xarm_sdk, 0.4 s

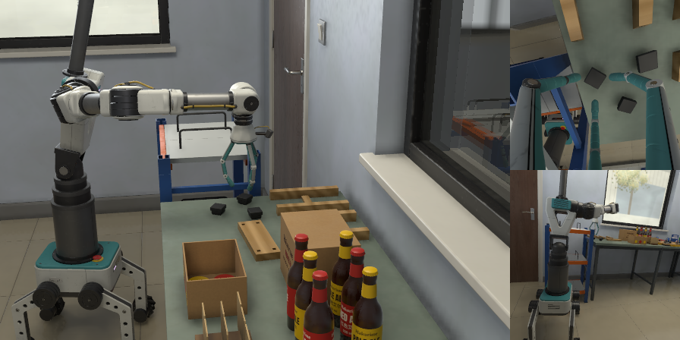R 685 -341 828, 0 0 -100, -51 -86 0, 62, tips 0 -37 199, 32 19 199, -32 19 199. Base. Camera 810 -2407 1620, -4 94 -34, 100 4 -1
arm.set_servo_cartesian([684.5, -341.0, 828.2, 180.0, 0.1, -30.4])
arm.set_gripper_position(300)
arm.move_thumb(0.0, -37.2, 199.5)
arm.move_index(32.1, 18.5, 199.5)
arm.move_middle(-32.4, 18.7, 199.5)
base.move(0.0, 0.0, 0.0)

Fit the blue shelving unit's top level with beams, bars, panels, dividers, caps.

arm.set_servo_cartesian([685.7, -341.4, 788.3, 180.0, 0.1, -30.9])
arm.set_gripper_position(299)
arm.move_thumb(0.0, -36.8, 199.4)
arm.move_index(31.9, 18.3, 199.5)
arm.move_middle(-32.2, 18.8, 199.5)
base.move(-0.3, 0.0, 0.0)
